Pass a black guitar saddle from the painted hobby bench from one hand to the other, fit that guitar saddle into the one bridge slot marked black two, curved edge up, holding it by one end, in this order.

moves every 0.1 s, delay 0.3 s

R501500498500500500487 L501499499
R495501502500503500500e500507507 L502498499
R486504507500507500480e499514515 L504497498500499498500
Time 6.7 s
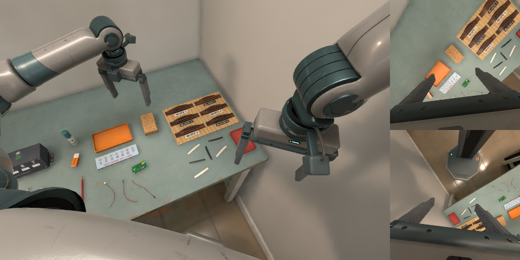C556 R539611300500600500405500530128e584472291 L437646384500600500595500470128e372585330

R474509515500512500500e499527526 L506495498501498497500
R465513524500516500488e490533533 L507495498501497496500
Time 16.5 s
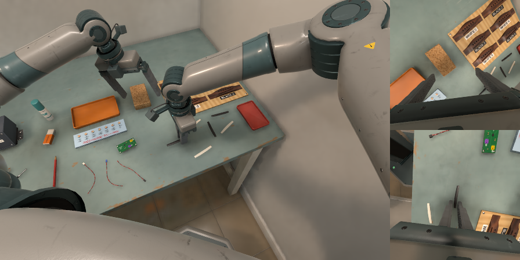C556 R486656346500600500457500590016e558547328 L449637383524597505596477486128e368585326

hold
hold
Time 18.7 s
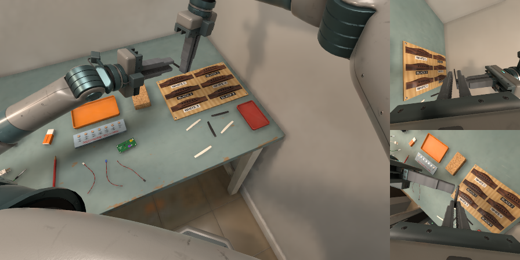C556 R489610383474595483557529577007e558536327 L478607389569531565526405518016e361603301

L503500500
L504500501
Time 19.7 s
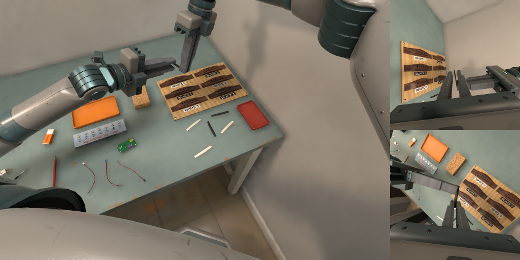C556 R489610383474595483557529577007e558536327 L479608390569531565526405517016e362604302

hold
hold
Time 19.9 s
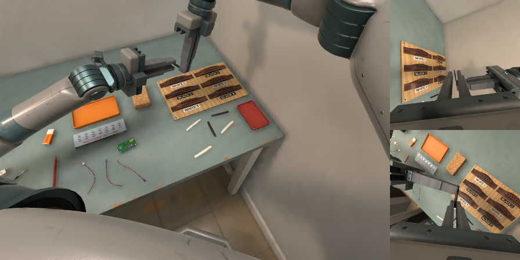C556 R489610383474595483557529577007e558536327 L479608390569531565526405517003e362604302

hold
R501499499500500500523
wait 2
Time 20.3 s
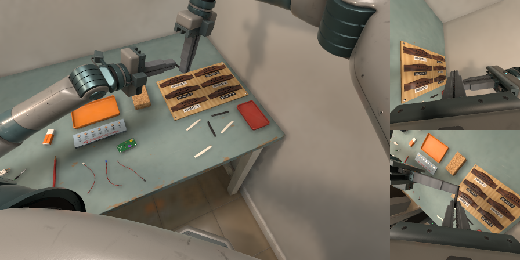C556 R489610383474595483557529577007e558536327 L480608390569531565526405517002e362604302

hold
R504490499
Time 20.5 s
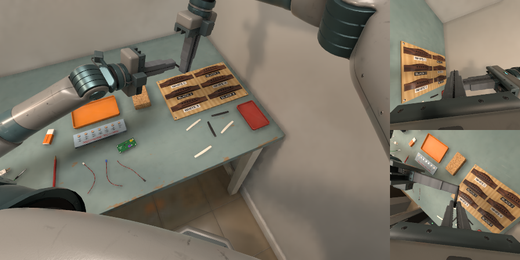C556 R489610383474595483557529577025e558536327 L480608390569531565526405517002e362604302

R511473501
R519456503 L499500501498498500500
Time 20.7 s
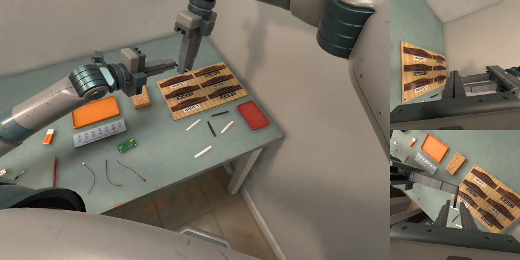C556 R489610383474595483557530577030e558536327 L480608390569531565526405517002e362604302

R525447504 L497504507495496500500
R529444503e509471494 L495509517488491500500
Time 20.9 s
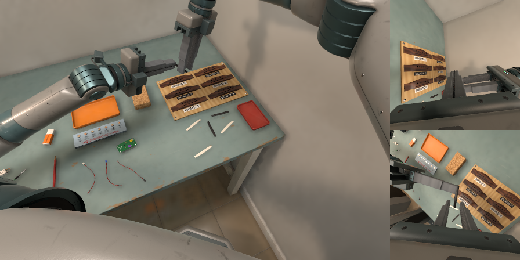C556 R489608384474595483557529577030e558536327 L480608390569531565526405517002e363604302

R532444502 L494516529481485500500
R533444502500500500500 L498521537475481501500
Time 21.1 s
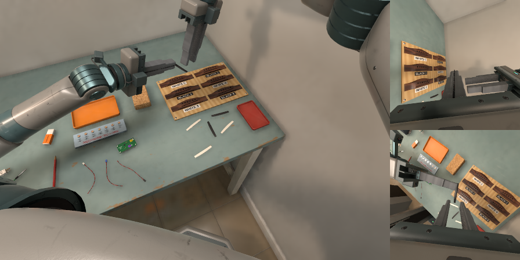C556 R493600385474595483557529577030e560532327 L479609391569532565526405519002e363605302

R534445501 L505523540472479501500
R532450500 L514522538471478501500
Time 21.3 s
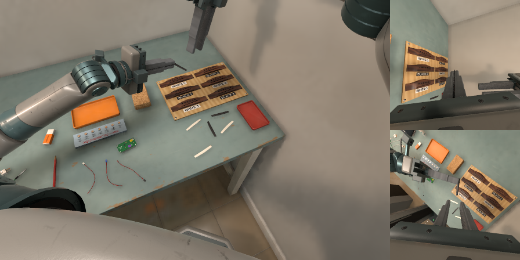C556 R498590386474595483557529577030e563527326 L478611395565537566524407528002e364606304

R526461499 L522522535471478501500e571507556
R518474498 L529521532471478501500e577501555
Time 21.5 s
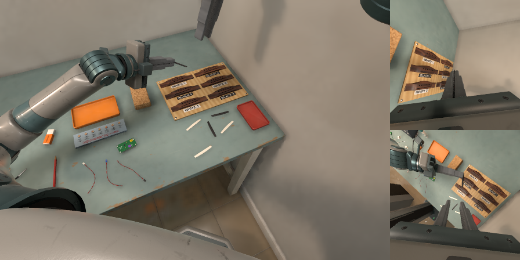C556 R504580386474595483557529577030e565521324 L478615402557548567520413546002e371609310

R509486498 L533521530472478502500e581495552
L537522527472478502500e583490547
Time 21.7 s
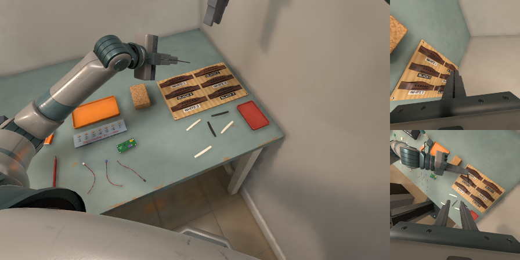C556 R510571386474595483557529577030e568517323 L480620409548561564513423563002e382612318

R501499497 L539523524472478501500
L539524520472478501500
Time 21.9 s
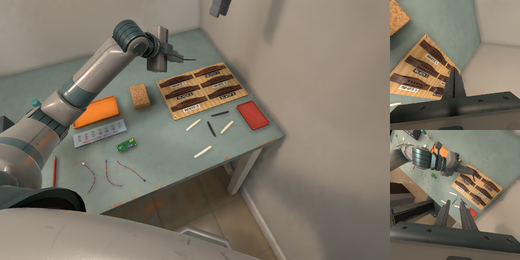C556 R512567386474595483557529577030e568515322 L486624415539572557504437577002e395612328

L537526517472478501500
L533527513474479501500
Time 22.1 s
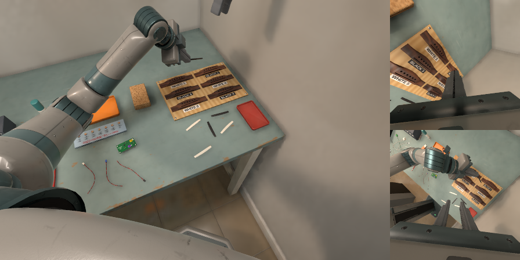C556 R513566386474595483557529577030e568514322 L492628420531582548493452587002e409611337

L527527510477481501500
L522527508479483501500
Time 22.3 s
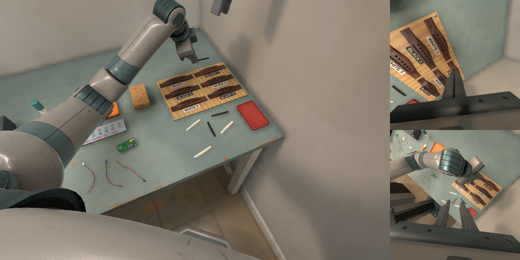C556 R513566386474595483557529577030e568514321 L499633424525590536481468593002e424608343

L516526506485488501500
L511523504493493500500
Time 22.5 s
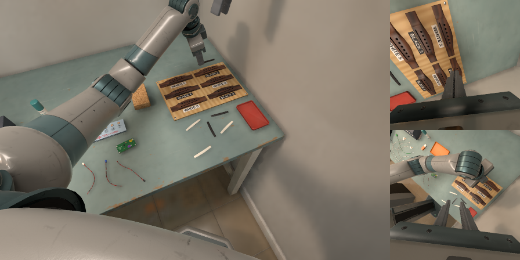C556 R512566386474595483557529577030e568514321 L505638427520595523469484594002e438603348

L505516502
L501508501
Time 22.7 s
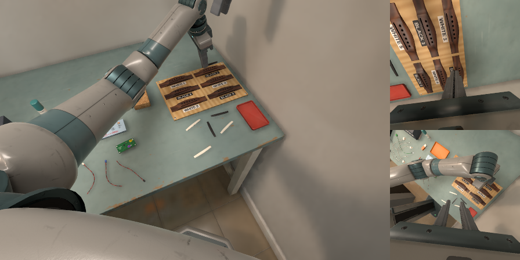C556 R512566386474595483557529577030e568514321 L509643428518598511460497591002e448597351

hold
L500500499500500500500
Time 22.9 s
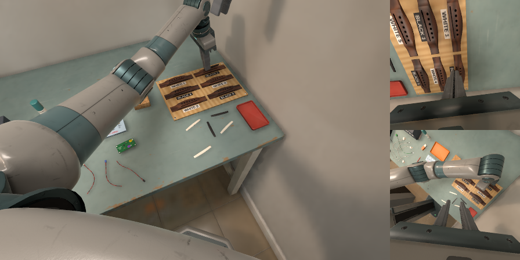C556 R512566386474595483557529577030e568514321 L511647429517598508456500590002e454594352

hold
hold
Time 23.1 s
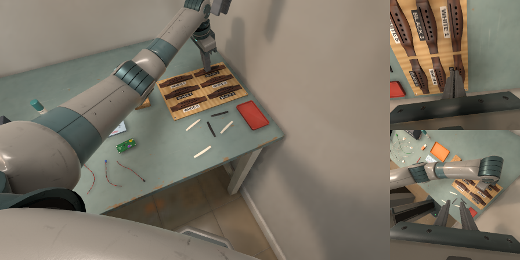C556 R512566386474595483557529577030e568514321 L511648429517598509456500590002e455595351

hold
hold
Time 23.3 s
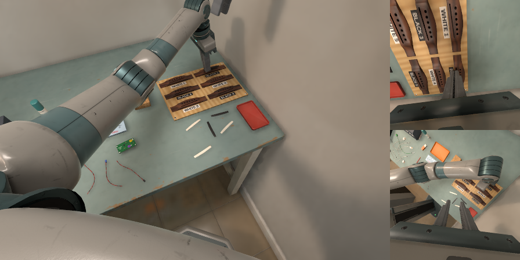C556 R512566386474595483557529577030e568514321 L511649429517598509456500590002e455595351

hold
R500499497 L499498498
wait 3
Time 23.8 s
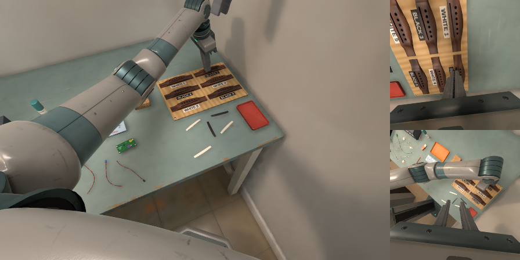C556 R512566386474595483557529577030e568514321 L511649429517598509456500590002e455594351

L499502502
L498505505501500499500
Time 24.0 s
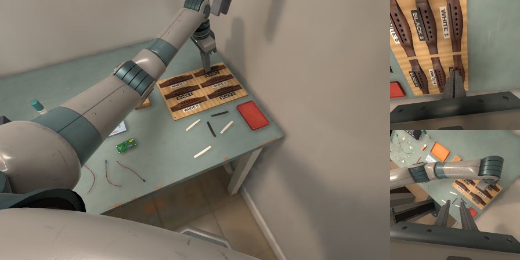C556 R512566386474595483557529577030e568514321 L511648429517598509456500590002e455595351

L498506504
L499505501501500499500
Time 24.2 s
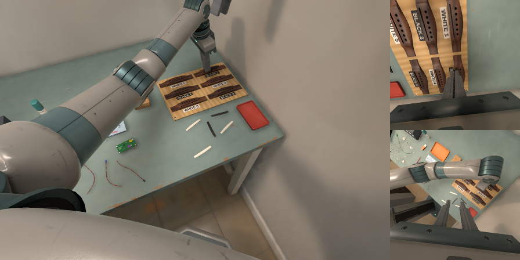C556 R512566386474595483557529577030e568514321 L511648429517598509456500590002e455595351

hold
L500501498
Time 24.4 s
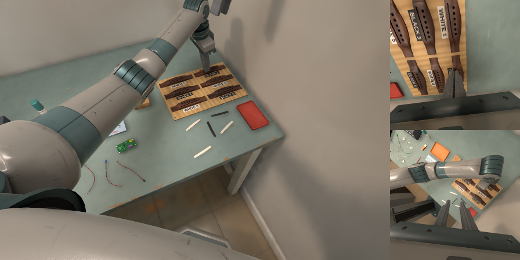C556 R512566386474595483557529577030e568514321 L510650431518598509456500590002e455594351

L499501497
hold
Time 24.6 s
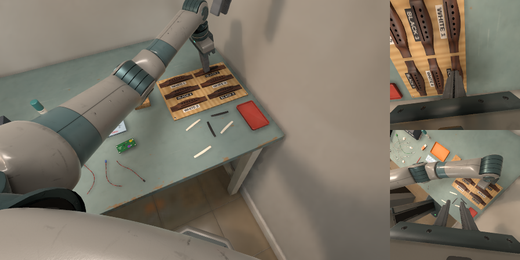C556 R512566386474595483557529577030e568514321 L510651431519598509456500590002e455595351

L499501496
L498501496499500501500
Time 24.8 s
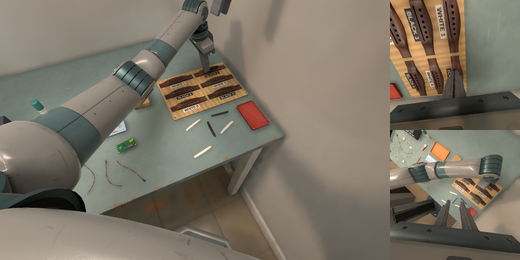C556 R512566386474595483557529577030e568514322 L510651431519598510456499590002e455595351

L499501496498500502500
L500500498498500503500
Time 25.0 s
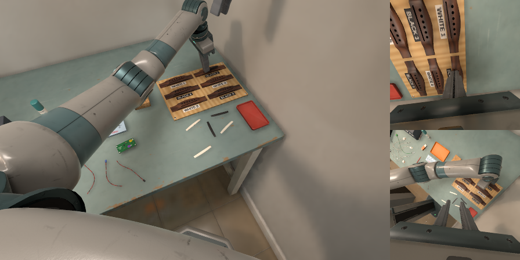C556 R512566386474595483557529577030e568514322 L510651431519598510456499590002e454595351

L500500498498500504500
L500501498
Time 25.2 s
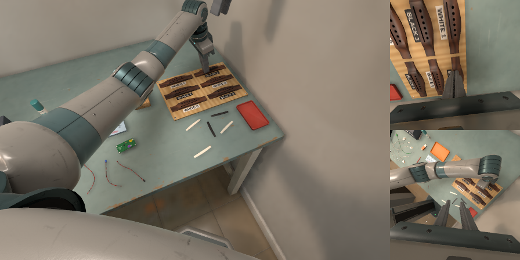C556 R512566386474595483557529577030e568514321 L510651431519598509456500590002e454596351

L500501499
L500502499500500501500
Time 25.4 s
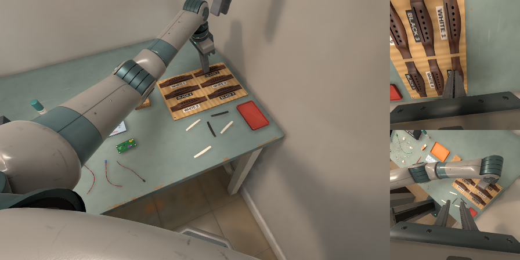C556 R512566386474595483557529577030e568514321 L510652431516598508456500590002e455594351

hold
hold
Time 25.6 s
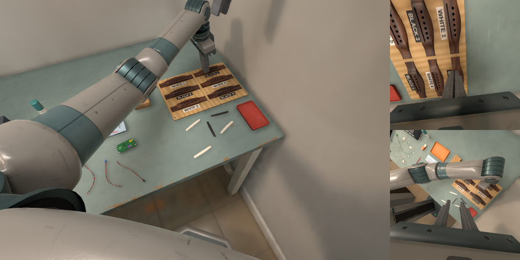C556 R512566386474595483557529577030e568514321 L510652431515599507456500590002e457593352

hold
L500501499500500500510
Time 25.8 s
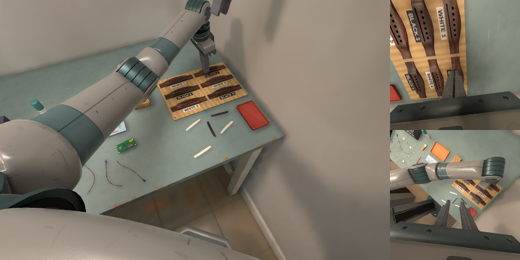C556 R512566386474595483557529577030e568514322 L510652431514599507456500590002e457593352

L500500499500500500516
hold
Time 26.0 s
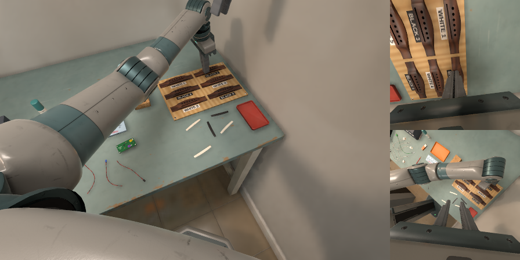C556 R512566386474595483557529577030e568514322 L510652431514599507456500590002e458592352

L500498499
L500490498501500500503
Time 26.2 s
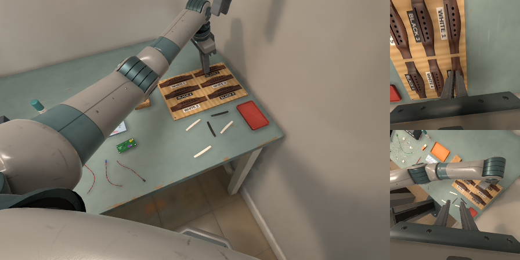C556 R512566386474595483557529577030e568514322 L510652431514599507456500590017e458592352

L499480494500500501522
L496466480499500503500e490499502
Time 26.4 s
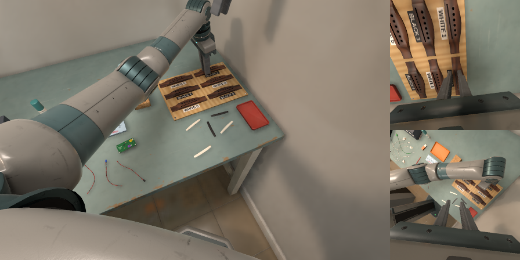C556 R512566386474595483557529577030e568514322 L510652431514599507456500590018e458592352

L493458465497500506510e486502500
L490461459496501507500
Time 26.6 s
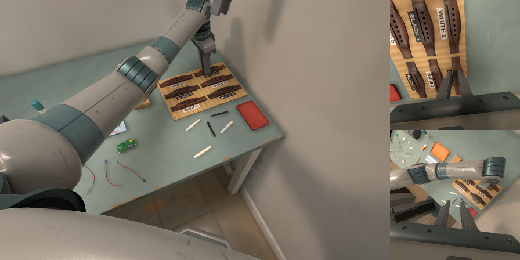C556 R512566386474595483557529577030e568514321 L510650430514599507456500590035e457592352

L491470462496501507500
L494483475
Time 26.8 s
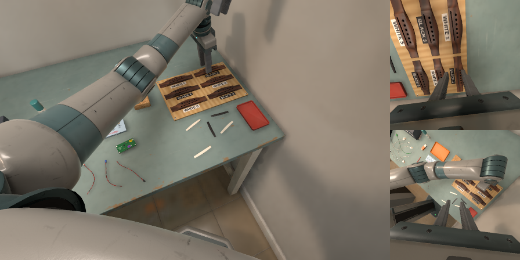C556 R512566386474595483557529577030e568514321 L509644427512599506456499590050e456592352

hold
hold
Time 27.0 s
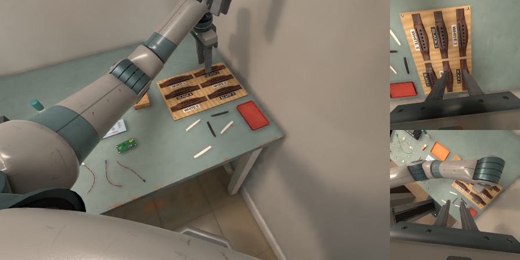C556 R512566386474595483557529577030e568514322 L507637420508600505456499590050e452594352

hold
hold
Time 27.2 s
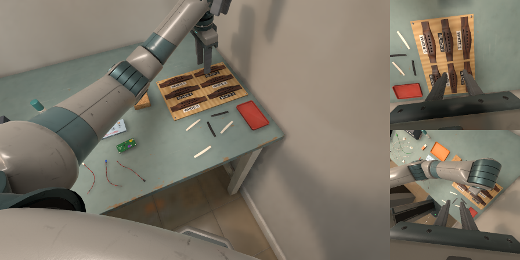C556 R512566386474595483557529577030e568514322 L506635416505600504457499590050e451595352

hold
hold
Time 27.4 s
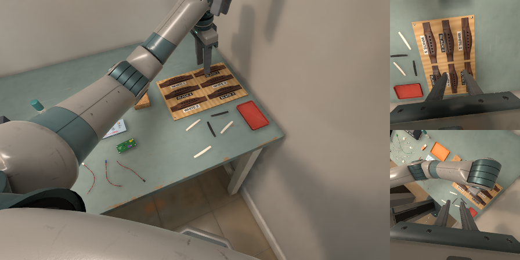C556 R512566386474595483557529577030e568514321 L506635415505600503457500590050e451595352

L501499498
hold
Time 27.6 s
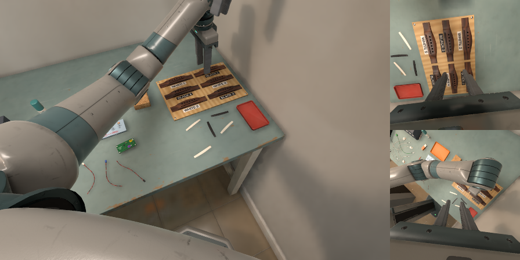C556 R512566386474595483557529577030e568514321 L506635415505600503457500590050e451595352

hold
L501499499
